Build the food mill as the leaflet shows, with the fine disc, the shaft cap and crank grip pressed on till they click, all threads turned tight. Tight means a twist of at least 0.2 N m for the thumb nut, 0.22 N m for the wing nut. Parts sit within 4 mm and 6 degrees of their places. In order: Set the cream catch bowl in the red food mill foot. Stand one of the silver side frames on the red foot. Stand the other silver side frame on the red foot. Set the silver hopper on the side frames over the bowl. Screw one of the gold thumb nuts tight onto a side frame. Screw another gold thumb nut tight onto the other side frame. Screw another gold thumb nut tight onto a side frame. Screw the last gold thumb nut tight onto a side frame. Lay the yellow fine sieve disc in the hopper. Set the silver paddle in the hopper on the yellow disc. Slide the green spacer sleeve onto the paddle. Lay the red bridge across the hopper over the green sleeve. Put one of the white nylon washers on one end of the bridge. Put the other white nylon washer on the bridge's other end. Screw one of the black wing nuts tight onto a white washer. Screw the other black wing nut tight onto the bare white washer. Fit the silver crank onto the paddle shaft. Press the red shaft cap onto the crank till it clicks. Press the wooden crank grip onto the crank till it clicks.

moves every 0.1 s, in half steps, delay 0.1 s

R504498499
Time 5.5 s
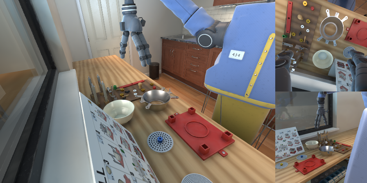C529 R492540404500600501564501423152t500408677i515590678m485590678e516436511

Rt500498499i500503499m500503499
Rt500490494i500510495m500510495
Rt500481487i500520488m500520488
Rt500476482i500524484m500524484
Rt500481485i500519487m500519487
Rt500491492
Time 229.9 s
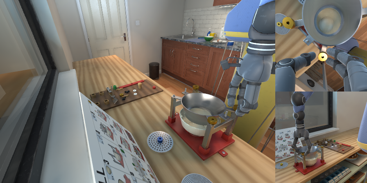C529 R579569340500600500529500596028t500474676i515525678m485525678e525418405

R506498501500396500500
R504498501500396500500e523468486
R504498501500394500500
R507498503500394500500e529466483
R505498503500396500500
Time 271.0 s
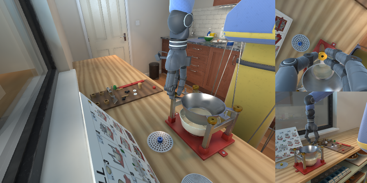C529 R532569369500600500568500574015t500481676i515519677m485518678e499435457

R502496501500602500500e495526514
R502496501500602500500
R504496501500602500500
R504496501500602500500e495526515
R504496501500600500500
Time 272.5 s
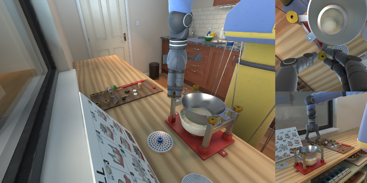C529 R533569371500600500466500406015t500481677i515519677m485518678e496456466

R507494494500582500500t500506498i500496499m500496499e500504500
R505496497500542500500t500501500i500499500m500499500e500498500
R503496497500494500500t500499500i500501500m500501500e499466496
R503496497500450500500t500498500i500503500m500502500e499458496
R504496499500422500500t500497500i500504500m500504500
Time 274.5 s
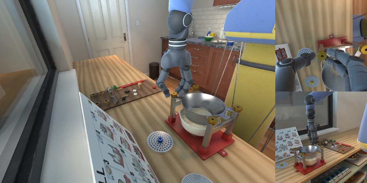C529 R532569369501600500595499530029t500473676i515525678m485525678e498435458

R505496497500396500500e505476488
R505496497500394500500
R504498499500394500500e506472490
R506498499500396500500
R506496501500396500500e509472486
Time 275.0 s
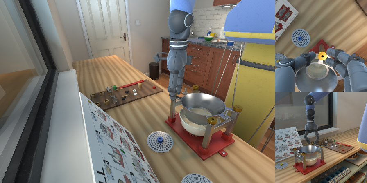C529 R532569369500600501532499595029t500473676i515525678m485525678e500429454

R506496501500396500500
R504496501500394500500e508474490
R506498501500396500500e509472487
R504498501500396500500
R505498503500396500500
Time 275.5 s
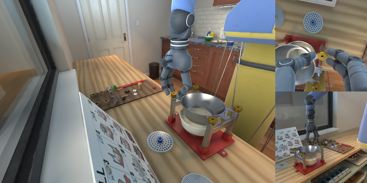C529 R533569369500600500442500581029t500473676i515525678m485525678e503421450

R505498503500396500500e510472489
R505496503500396500500
R504496501500396500500
R502498501500404500500t500504500i500496500m500496500e511474487
R501498504502434500500
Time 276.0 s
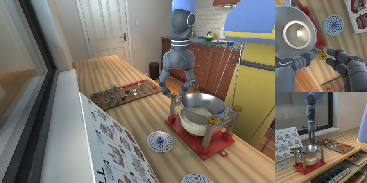C529 R533569369499600500400499501029t500473676i515525677m485525678e506413446

R502496501500464500500t500504500m500496500
R504498499500486500500t500504500i500496500m500496500
R504498499t500504500m500496500
Rt500501500i500501500m500500501
Rt500502499i500498499m500499499
R504498499500510500500t500506497i500495498m500496498
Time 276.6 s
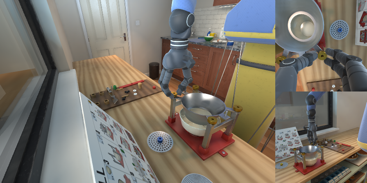C529 R533569370500600500403500477019t500479677i515521678m485519678e508410445

R503498497500546500500t500504499i500496499m500497499
R503496495500580500500t500505498i500496499m500497499
R501496496500598500500t500506498i500495499m500496499e486532518
R501498496500602500500t500508497i500494498m500494498
R501498498500602502500t500509497i500494498m500493498
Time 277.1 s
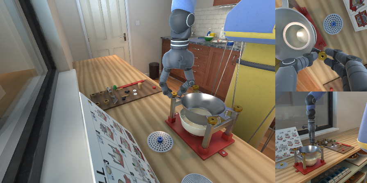C529 R533569369500600500403500524017t500480676i515519677m485519678e505414447

R501496498500600502500e487532515
R501496498500602500500t500510496i500493498m500492497
R501496498500602500500e488530517
R501498498500602502500
R501496498500600502500
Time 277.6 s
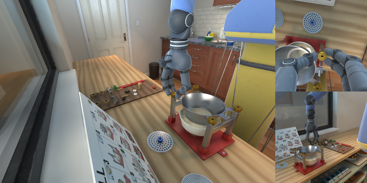C529 R533569369500600500461500592015t500480676i515519677m485518677e502422452

R502496500500600502500e490532517
R500496500500602500500
R500496500500602500500e492528516
R502496500500602500500
R502496500500602502500
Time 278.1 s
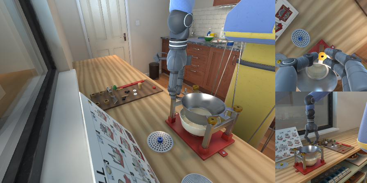C529 R532569369501600500548499587015t500481676i515519677m485519677e500430455

R502496500500600502500e493528514
R502496501500602500500
R502496501500602500500e495526514
R504496501500602500500
R504496501500602502500
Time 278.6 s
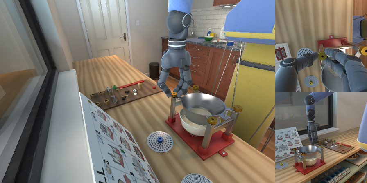C529 R532569369501600500599499515015t500481676i515519677m485519677e498437459

R504496501500602500500e494528518
R506496501500600500500
R506496501500602500500
R506496499500602500500e498524509
R506496499500602500500
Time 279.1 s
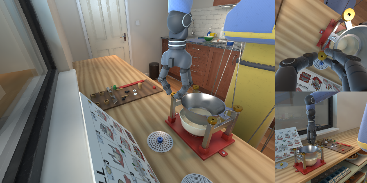C529 R532569370501600500572500431015t500480676i515518677m485518677e497444462

R506494499500602502500
R506496499500602500500e498526511
R508496498500602500500
R508496498500602500500e496522507
R507494496500602500500e497520507
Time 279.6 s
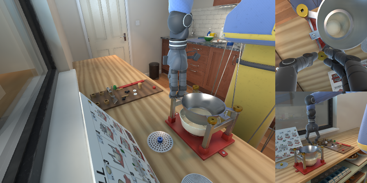C529 R533569370501600500489500401015t500480676i515518677m485518677e496450464

R505496497500600500500t500510497m500493498e497518505
R506498499500576500500t500505498i500497499m500497499
Rt500499500i500501500m500500499e501492498
R503496497500484502500t500498500i500502500m500501500e502462489
R502496500500442502500t500497500i500503500m500502500e503450487
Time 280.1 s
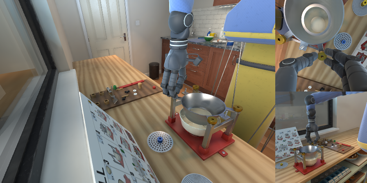C529 R533569370501600500428500431017t500479676i515519677m485519678e496453464

R502496500500418500500t500497500i500504500m500503500
R500498502500408500500i500503500m500503500
R499496502500402500500e500480502
R499498502500400500500t500499500i500502500m500502500
R500498500500402500500t500499500m500502500e503476495
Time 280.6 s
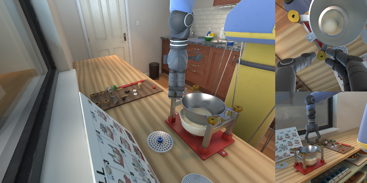C529 R533569370500600500489500401024t500475676i515523677m485523677e497444462

R501498498500402500500t500499500
R501494496500400500500t500499500i500501500
R501498498500402500500
R501498498500408500500
R501496498500408500500m500501500
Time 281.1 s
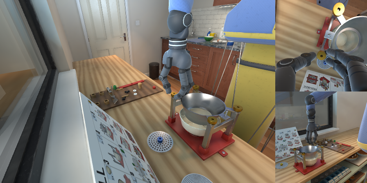C529 R532569370501600500570499429028t500474676i515524678m485524678e498438460

R501496498500404500500
R501498498500402500500
R503498497500400502500e505478486
R503498497500400502500
R505496497500398500500e507474486
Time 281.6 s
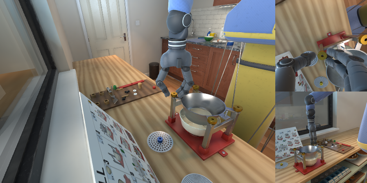C529 R532569369500600500600500508028t500474676i515525678m485525678e499433458

R504498499500396500500
R503496497500396500500e507470488
R504498499500396500500
R505498497500396500500
R506498499500396500500e509474486
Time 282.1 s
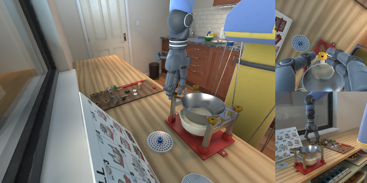C529 R532569369500600500554500584028t500474676i515525678m485525678e501426453

R508496498500396500500
R506496501500396500500
R507498503500396500500e511472485
R505498503500394500500
R504496501500396500500
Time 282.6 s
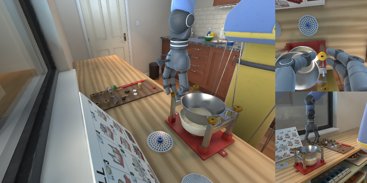C529 R533569369500600500464500593028t500474676i515525678m485525678e504418449

R506498501500396500500e513472485
R505498503500396500500
R503496503500396500500
R503496503500396500500e516470482
R502496501500408500500t500504500i500496500m500496500
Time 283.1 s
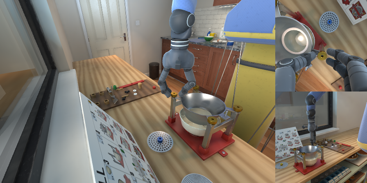C529 R534569369500600500403500525028t500474676i515525678m485525678e508410445

R502498501500440500500e501498498
R502498500500470500500t500504500e492518508
Rt500504500i500496500m500496500
Rt500504500i500501500m500496500
Rt500499500m500496500
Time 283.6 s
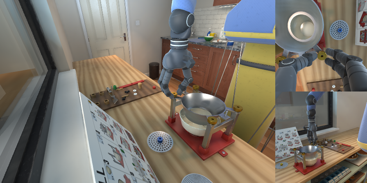C529 R533569370500600499403500477020t500478676i515521678m485521678e509407443

Rt500503499i500498500m500499500
R504498499500516500500t500507498i500494499m500497499
R503498497500552500500t500505498i500496499m500499499
R503498497500586500500t500505498i500496499m500497498
R503498497500600500500t500505498m500496498e485534516
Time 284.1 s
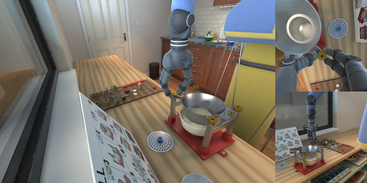C529 R534569369500600500400500493017t500480676i515520678m485519678e508409444

R501496496500602500500t500507497i500495498m500495498
R501496496500602502500t500508497i500494498m500494498
R501496496500602502500t500510497i500493498m500493498
R501496496500602500500e487532515
R501496498500602500500i500493498m500493498
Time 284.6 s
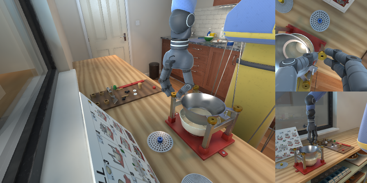C529 R533569369500600500433500574016t500480676i515519677m485519677e504417449

R500496498500600502500i500492497m500492497
R501498498500600502500e488532517
R500496498500600500500
R500496500500602500500e491530514
R500496500500602500500
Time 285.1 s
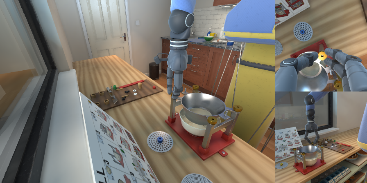C529 R532569369500600500518500598015t500481676i515519678m485519677e501425453

R502496500500602502500
R502496500500602502500e490530519
R502496501500602500500
R502496501500580500500t500505498i500496499m500497499
Rt500499500i500500501m500501500
